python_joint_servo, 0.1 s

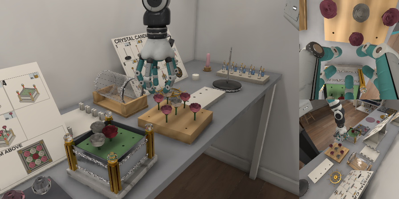R joints -15 41 117 1 22 -107, 496 119 176, 0 1 -100, -51 86 1, 53, tips 0 -35 146, 33 -11 147, 20 28 147, -20 28 146, -33 -11 146. Torso joints 880. Base. Camera 242 738 431, 38 -83 -41, -91 -40 -3
arm.servo_j([-0.259, 0.712, 2.044, 0.026, 0.379, -1.875])
arm.gripper.move(0.053)
arm.move_thumb(0.000, -0.035, 0.146)
arm.move_index(0.033, -0.011, 0.147)
arm.move_middle(0.020, 0.028, 0.147)
arm.move_ring(-0.020, 0.028, 0.146)
arm.move_little(-0.033, -0.011, 0.146)
torso.move(0.880)
base.move(0.000, 0.000, 0.000)

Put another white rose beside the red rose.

arm.servo_j([-0.153, 0.668, 2.150, 0.001, 0.321, -2.063])
arm.move_thumb(0.000, -0.035, 0.147)
arm.move_middle(0.020, 0.027, 0.147)
arm.move_ring(-0.020, 0.027, 0.146)
arm.move_little(-0.032, -0.010, 0.147)
